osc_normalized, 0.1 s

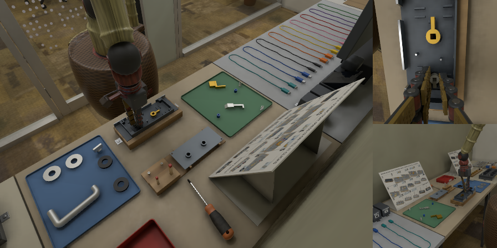R 380 -220 880, -12 3 -99, 97 -19 -13, 13. Base. Camera 826 -517 1479, -39 50 -77, 80 60 -1

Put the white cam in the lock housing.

[-0.008, 0.003, -0.001, -0.012, -0.064, 0.000, 0.90, 0.000, 0.000, 0.000]
